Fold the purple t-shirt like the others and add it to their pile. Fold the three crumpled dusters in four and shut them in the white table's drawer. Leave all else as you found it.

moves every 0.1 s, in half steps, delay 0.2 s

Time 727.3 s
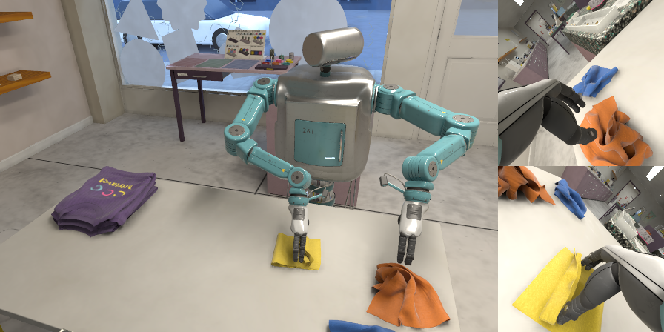C529 R536697473500600499480499402096t515492624i522602625m504602625e486631544 L596665430500600500533500594046t515484624i521423626m504423626e658613503

R522498495
R524498495
R524498495
R524498497
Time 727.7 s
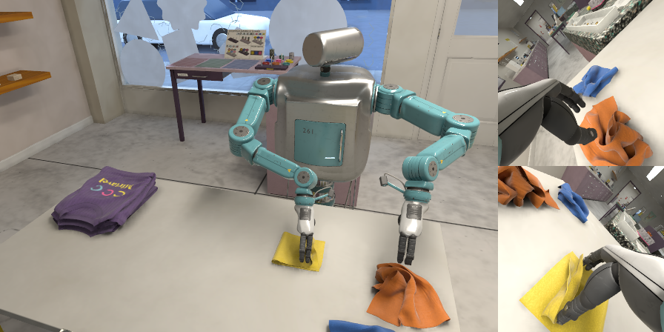C529 R541696472500600499480499402096t515492624i522602625m504602625e489632543 L596664430500600500533500594046t515484624i521423626m504423626e658613503

R524498495
R524500495
R524500495
R526500495
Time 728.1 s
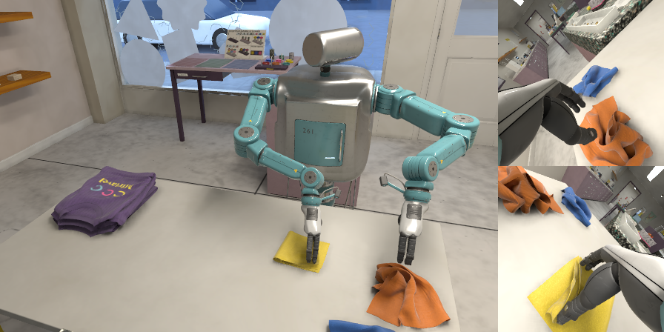C529 R546696471500600499480499402096t515492624i522602625m504602625e495632542 L596664430500600500533500594046t515484624i521423626m504423626e658613503

R526500495
R526498497
R522494497
R520490497t500503500i500496500m500497500e520506499
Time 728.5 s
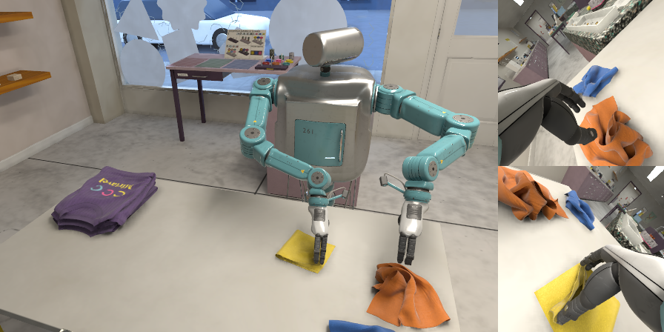C529 R551696470500600499480499402096t515492624i522602625m504602625e499633541 L596664430500600500533500594046t515484624i521423626m504423626e658613503

R514476496t500505500i500494500m500495500e512500498
R508464498502500500500t500507500i500493500m500493500e502488496
R496456500t500507500i500495500m500490500e490480494
R486454504502500500500t500507500i500495500m500493500e476478497
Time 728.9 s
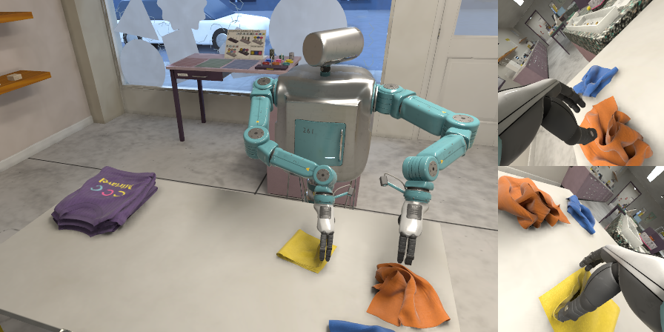C529 R555692470500600499480499402087t515496624i521597625m504599625e503633540 L596664430500600500533500594046t515484624i521423626m504423626e658612503

R466460513502498500500i500495500m500495500e454480502
R447468518500496500500t500505500i500495500m500495500e436484510
R435474524500494500500t500505500i500495500m500495500e425486517
R429476526502494500500t500505500i500495500m500495500e421486525
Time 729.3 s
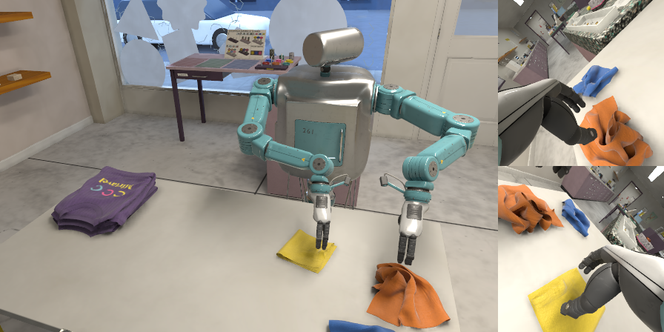C529 R550683471500600500481500402072t515503624i521590625m504590625e498629540 L596665430500600500533500594046t515484624i521423626m504423626e658613503

R425476527502494500500t500505500i500495500m500495500e423486529
R425478527t500504500i500495500m500495500e425486533
R425478527500496500500t500504500i500495500m500495500e429486536
R427476525500494500500t500504500i500495500m500495500e433484540
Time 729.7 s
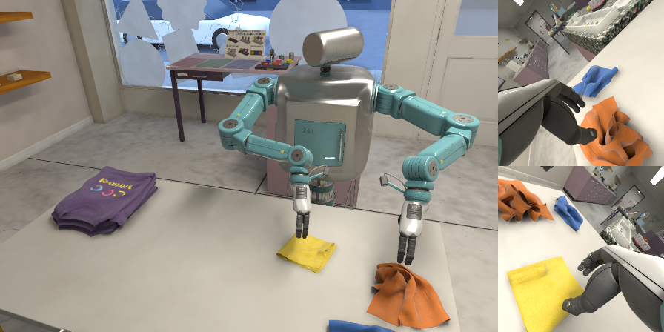C529 R533677478500600500485500401059t515509624i521584625m504583625e477625547 L596664430500600500533500594046t515484624i521423626m504423626e658613503

R427476525502494500500t500504500i500495500m500495500e436482544
R427478527502494500500t500504500i500495500m500495500e440484546
R425478527502494500500t500504500i500495500m500496500e440484550
R429478524500496500500t500504500e448484548
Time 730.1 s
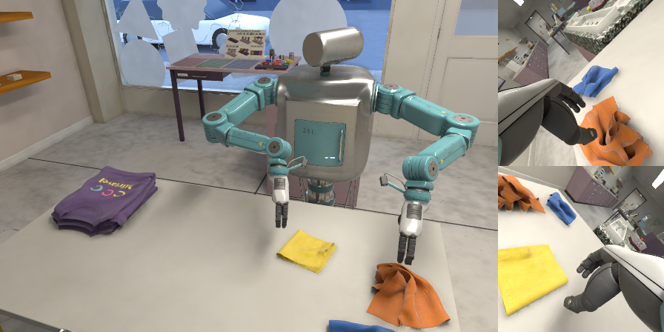C529 R519673483500600500489500401050t515513624i521578625m504578625e466622554 L596664430500600500533500594046t515484624i521423626m504423626e658612503

R455486514500498500500t500504500
Ri500497500m500498500
R500500500t501510499i500493499m500496499
Rt500502500i500499500m500499500
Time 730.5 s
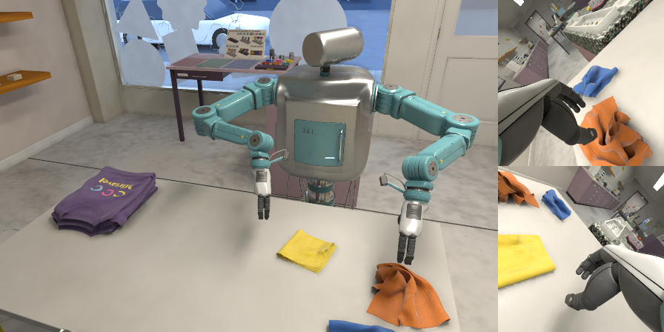C529 R507669487500600500492500400041t515518624i521574625m504574625e456620563 L596664430500600500533500594046t515484624i521423626m504423626e658613503

Rt500499500i500503500m500501500 B501500500
B508506499
Rt500498500 B519515499
Rm500501500 B530523498
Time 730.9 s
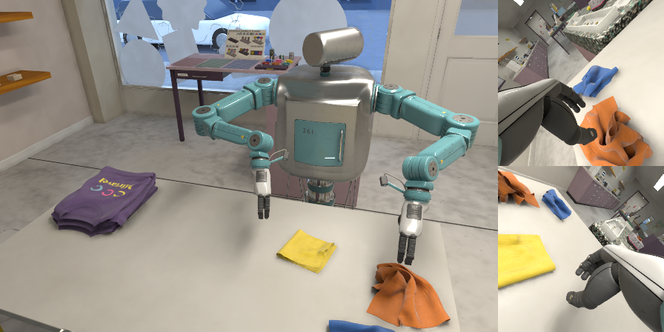C529 R507669487500600500492500400038t515521624i521573625m504573625e456620563 L596664430500600500533500594046t515484624i521423626m504423626e658613503

B534525498
B529522498
B517513499
hold
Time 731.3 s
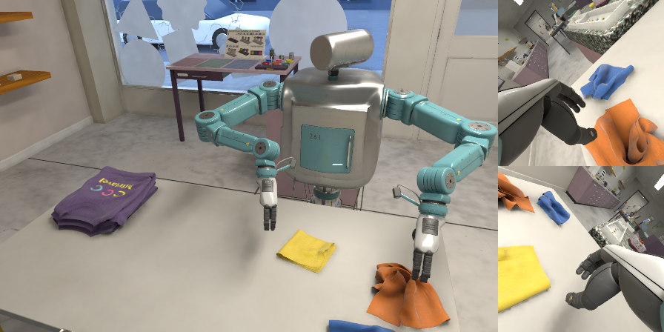C529 R512670470500600500491500400040t515519624i521575625m504574625e461620546 L601665412500600500534500594046t515484624i521423626m504423626e663613485

hold
hold
hold
hold
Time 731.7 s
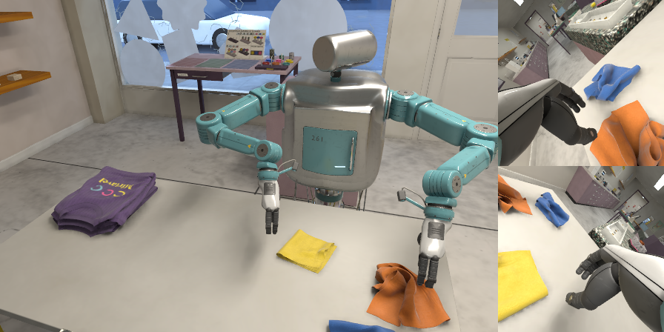C529 R512669469500600500491500400040t515519624i521575625m504574625e462619545 L601664411500600500534500594046t515484624i521423626m504423626e663613483

hold
hold
L488512502500514500500t500499500i500501500m500501500
L474524503500528500500t500498500i500502500m500502500
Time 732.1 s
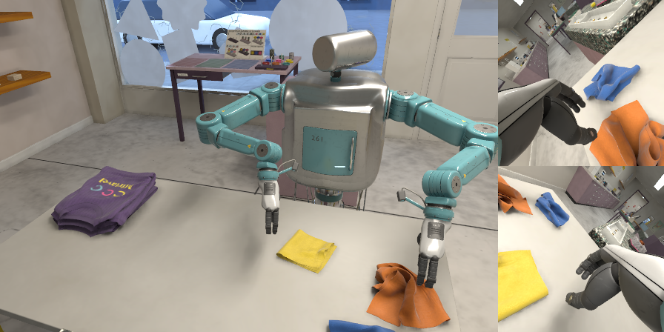C529 R513669469500600500491500400040t515519624i521575625m504574625e462620545 L601664411500600500534500594046t515484624i521423626m504423626e663613483

L468528505498534500500t500494499i500504499m500503499
L466526505498536502500t500498500i500502500
L468526505500536502500t500496500i500503500m500502500
L468526505500534502500t500490499i500507499m500504499
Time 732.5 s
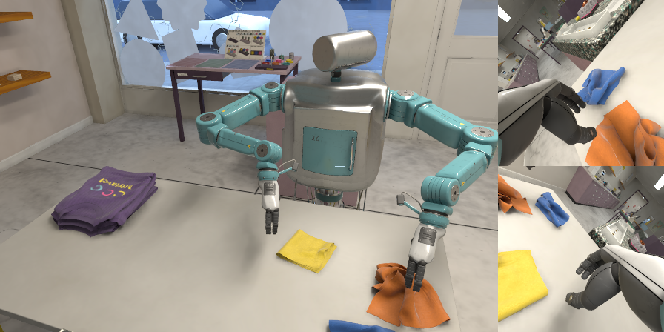C529 R513669469500600500491500400040t515519624i521575625m504574625e462620545 L596669412500600499552501586040t515481624i521426625m504425625e661615483

L468528505500534500500t500499500i500501500m500500501
L468526505498534500500t500493499i500505499m500503499
L468526505498534502500t500503501i500498501m500500501
L468528505500534502500t500501501i500500501m500502500
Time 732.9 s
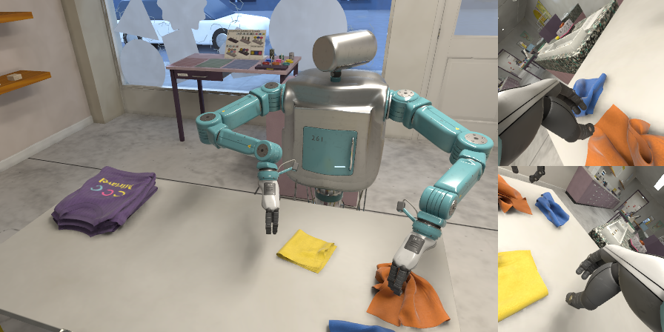C529 R513669469500600500491500400040t515519624i521575625m504574625e462620545 L588676413499600499574501567032t515475624i521429625m504427625e655620481

L470528505500536500500t500499500i500501500
L470526505498536500500t500500501i500502500m500502500
L470526503498534500500t499500500
L470526505500532500500t500501500
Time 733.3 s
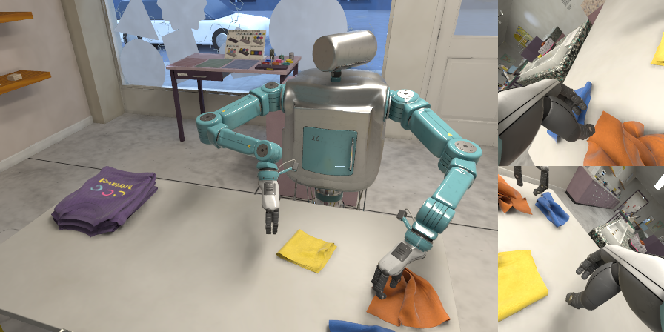C529 R513669469500600500491500400040t515519624i521575625m504574625e462620545 L581681414498600499589502546030t515475624i521431625m504429625e647625480

L480516503500520500500
hold
hold
L502500500500500500500
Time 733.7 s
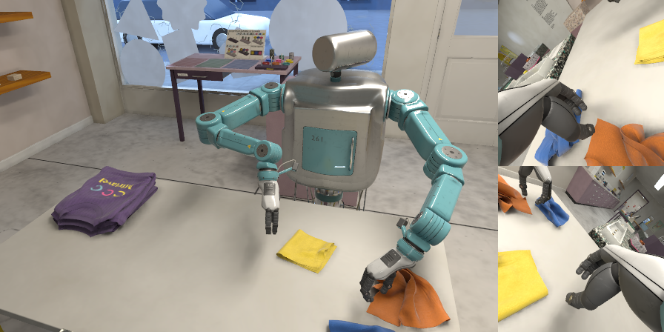C529 R513669469500600500491500400040t515519624i521575625m504574625e462620545 L577685415498600499595502532030t515476624i521431625m504430625e639627480

hold
hold
L494516498500502500500
L488532496500506500500
L486540496500508500500
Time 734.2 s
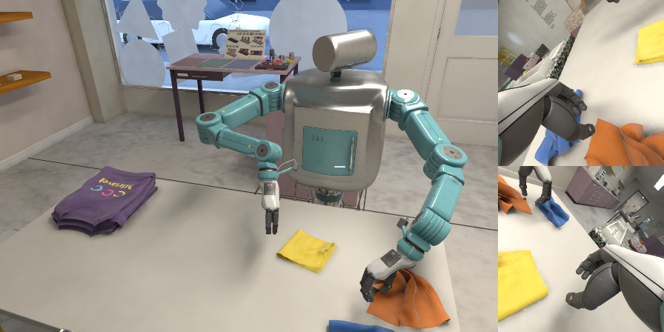C529 R513669469500600500491500400040t515519624i521575625m504574625e462620545 L577685415498600499595502532030t515476624i521431625m504430625e638628480

L488536496500506500500
L492530500500504500500
L496522500
L498518500
